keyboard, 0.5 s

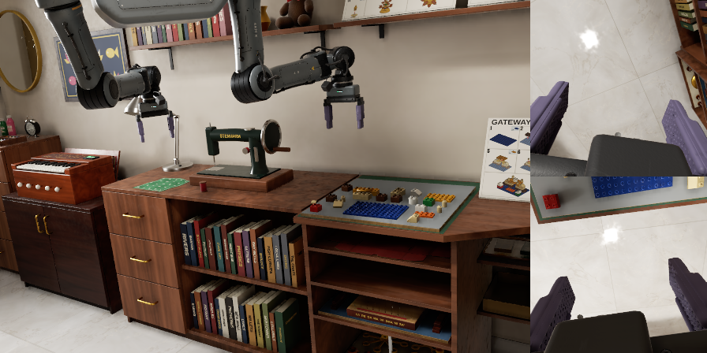R 229 272 1644, 0 100 0, 86 0 -50, 94. L -408 279 1808, 0 100 0, 93 0 36, 94. Base. Camera 1367, -2 25 97, 100 9 0

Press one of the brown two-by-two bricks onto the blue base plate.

R> a14 f27 w97 e39 x53
